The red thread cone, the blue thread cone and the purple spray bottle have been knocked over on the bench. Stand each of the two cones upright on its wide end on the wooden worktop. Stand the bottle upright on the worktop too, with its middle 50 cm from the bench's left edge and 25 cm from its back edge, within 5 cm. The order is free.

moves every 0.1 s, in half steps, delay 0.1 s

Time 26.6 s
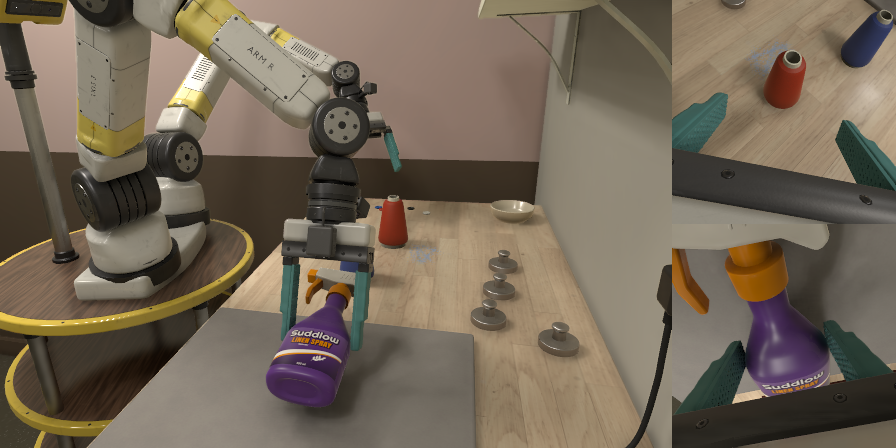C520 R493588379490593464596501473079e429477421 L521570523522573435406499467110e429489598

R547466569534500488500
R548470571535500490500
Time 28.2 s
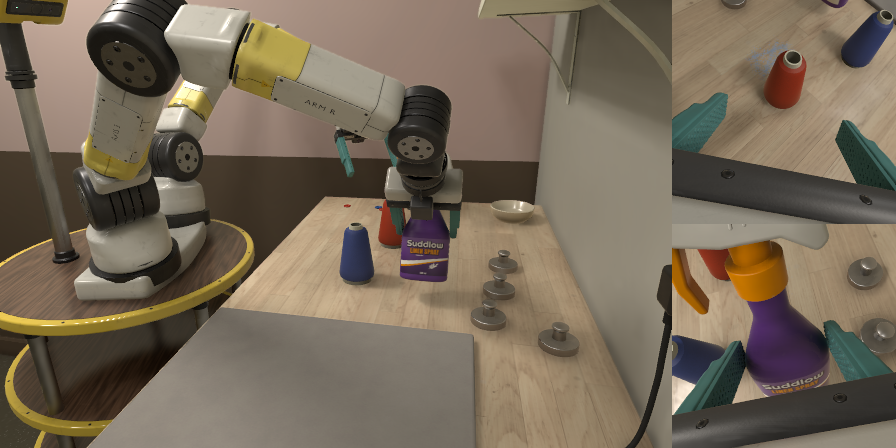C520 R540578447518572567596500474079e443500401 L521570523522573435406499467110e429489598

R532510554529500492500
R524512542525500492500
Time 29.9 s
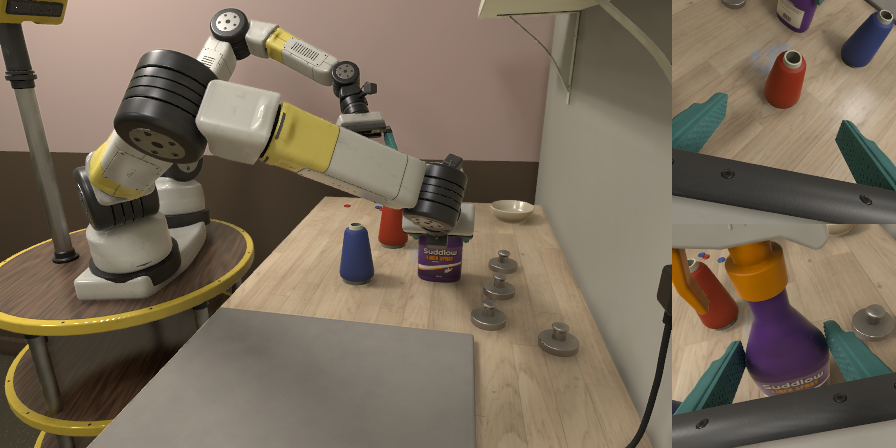C520 R547585457523553582596500473079e449516393 L521570523522573435406499467110e429489598

R496496501
hold
hold
R498498501500500500531
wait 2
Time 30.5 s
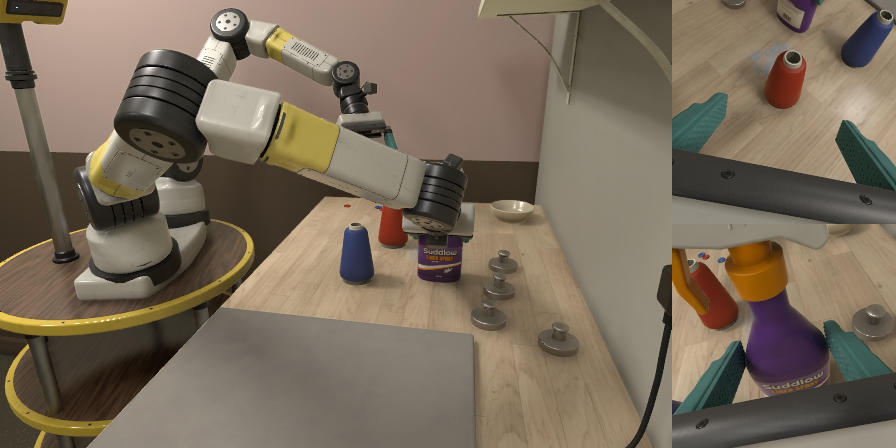C520 R547585457523553582596500474079e449516393 L521570523522573435406499467110e429489598

hold
hold
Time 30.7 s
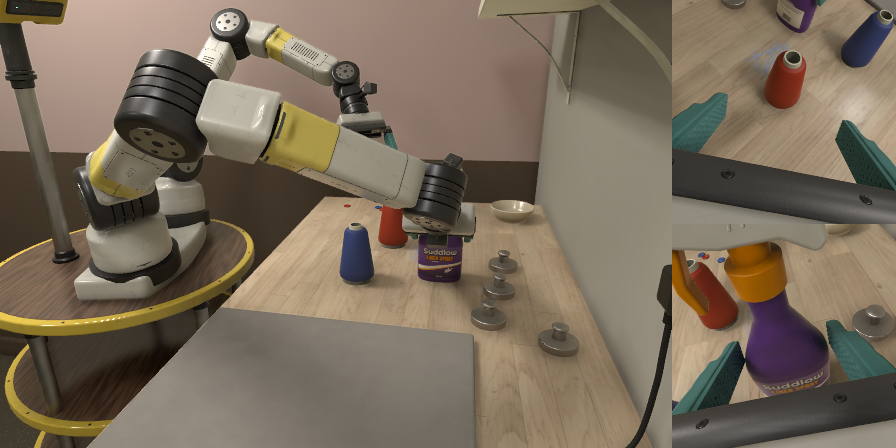C520 R547585457523553582596500474095e449516393 L521570523522573435406499467110e429489598

hold
R496496495
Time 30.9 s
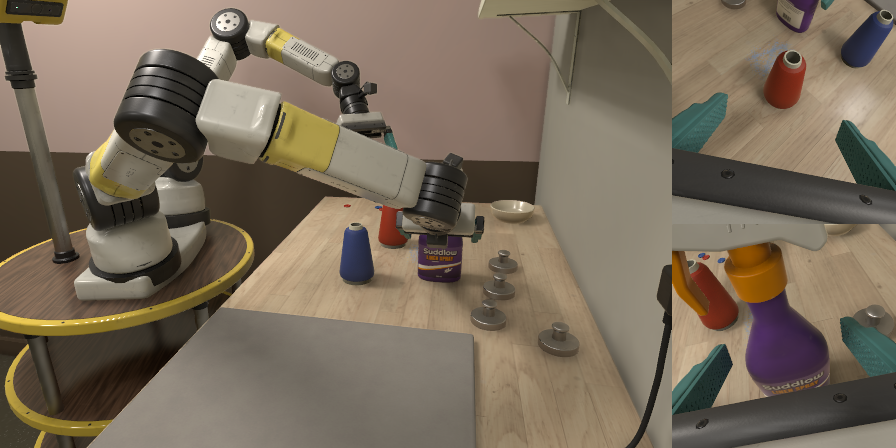C520 R547585457523553582596500474110e449516393 L521570523522573435406499467110e429489598

R493486481499500503500
R488474466496500501500
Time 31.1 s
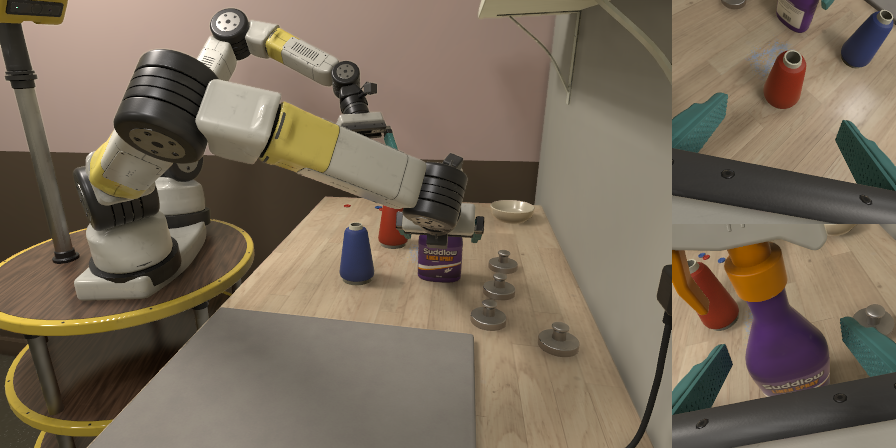C520 R546584456522553582596500474110e449515393 L521570523522573435406499467110e429489598

R483464453492500501500
R480454441489500504500
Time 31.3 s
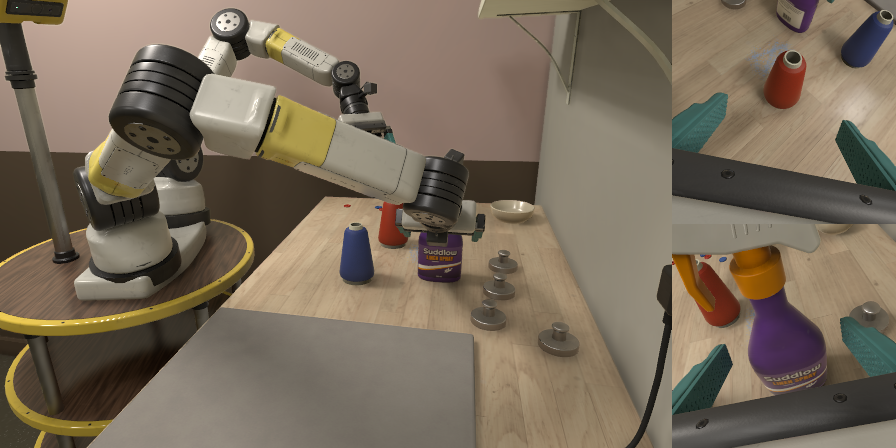C520 R545581452522555581596500473110e446512393 L521570523522573435405499467110e429489598

R480446435487500505500
R480446435484500504500
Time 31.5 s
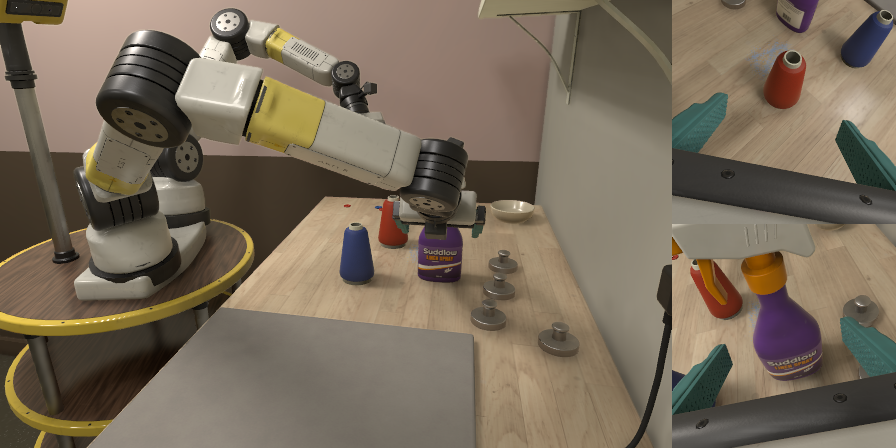C520 R544577446522558579596501473110e445510394 L521570523522573435405499467110e429489598

R480452441483500505500
R483458448483498505500
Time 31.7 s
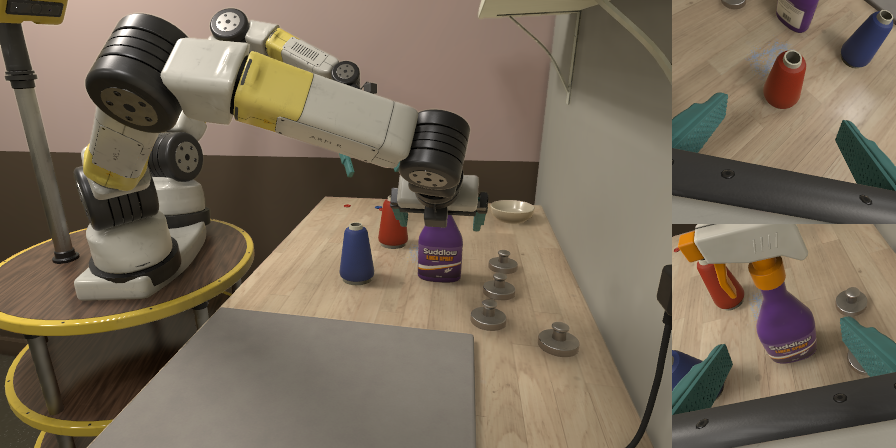C520 R542571439521563575596501473110e442505395 L521570523522573435405499467110e429489598

R487464458484498504500
R489472468488500503500
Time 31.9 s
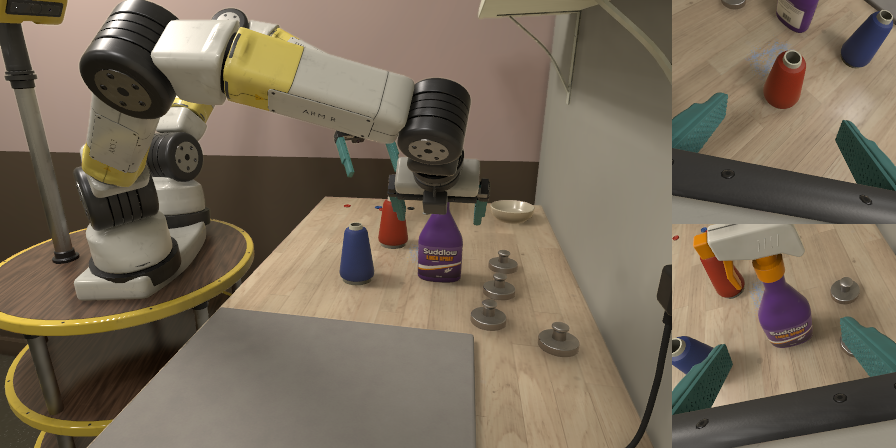C520 R540565432519569570596500473110e441501398 L521570523522573435406499467110e429489598

R492486486
hold
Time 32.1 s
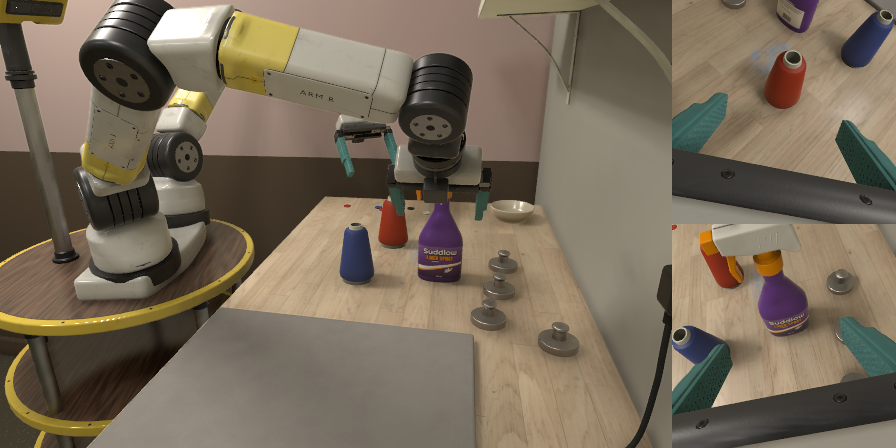C520 R539563429518572567596500473110e440499399 L521570523522573435405499467110e429489598

R498500501
hold
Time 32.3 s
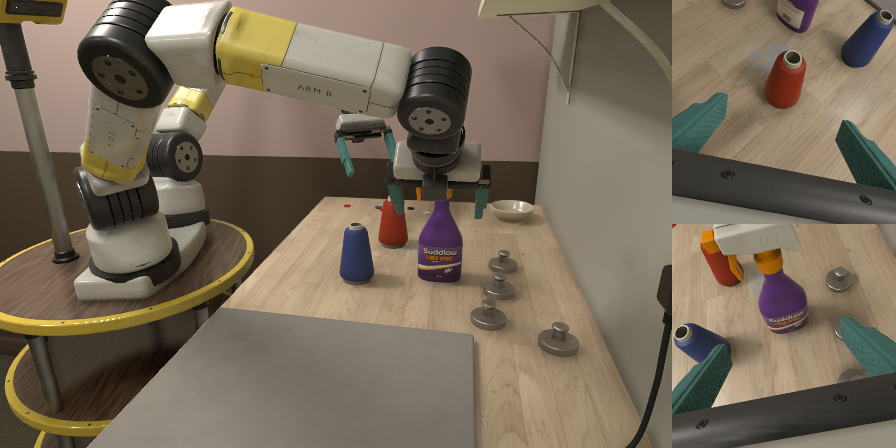C520 R539563429518572567596500473110e440499399 L521570523522573435405499467110e429489598

hold
hold
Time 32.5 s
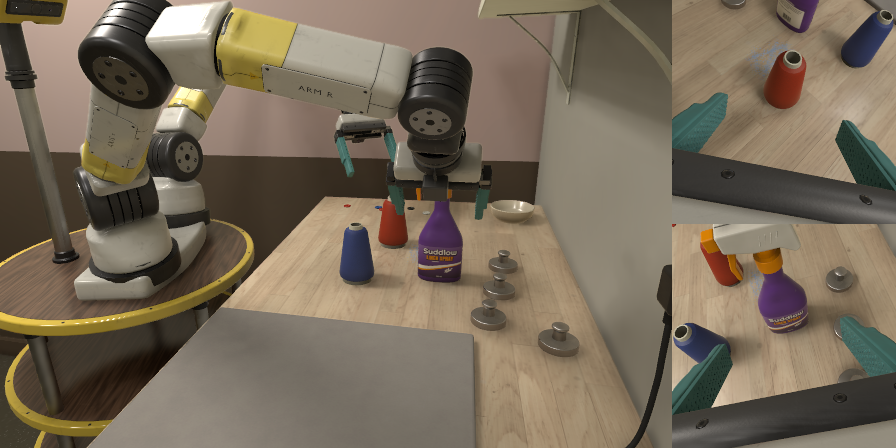C520 R539563428518572567596501473110e441500399 L521570523522573435406499467110e429489598

hold
hold
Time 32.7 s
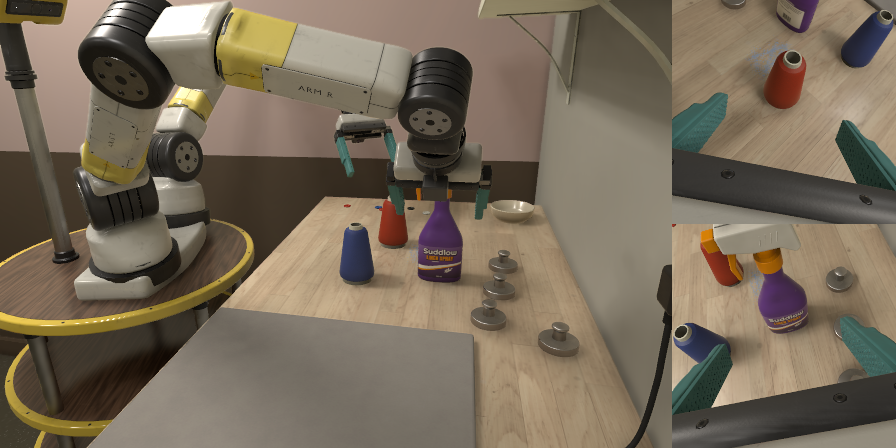C520 R539563428518572567596500473110e441500399 L521570523522573435406499467110e429489598

hold
hold
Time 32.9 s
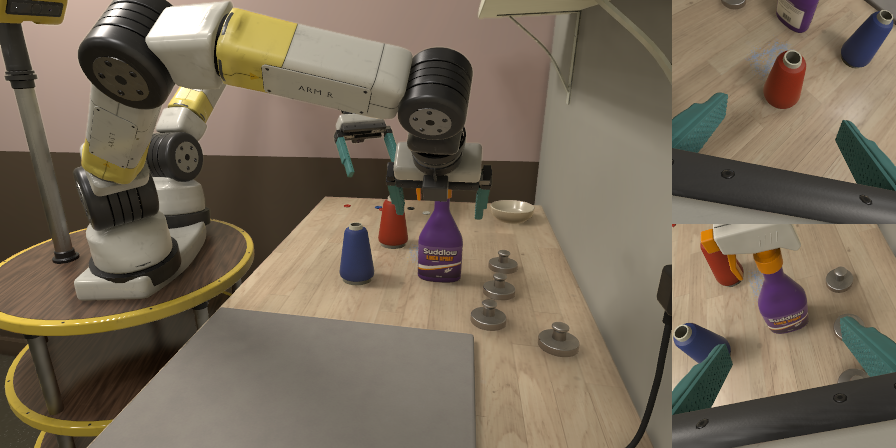C520 R539563428518572567596500473110e441500399 L521570523522573435406499467110e429489598

hold
hold
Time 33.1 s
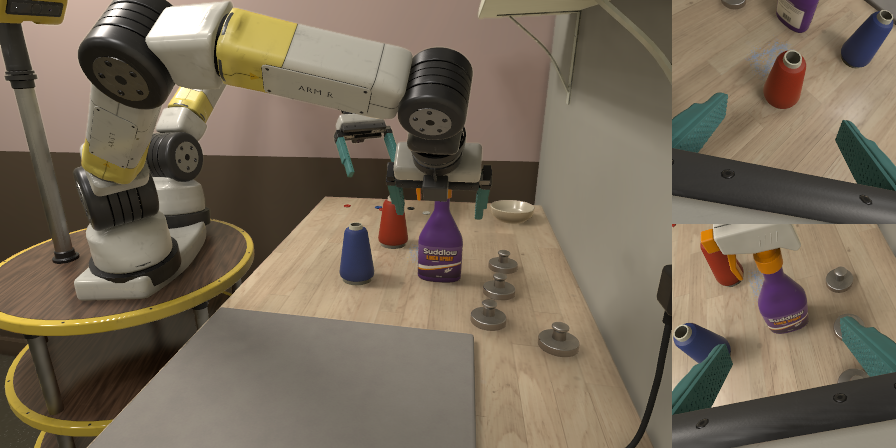C520 R539563428518572567596500473110e441500399 L521570523522573435406499467110e429489598

done
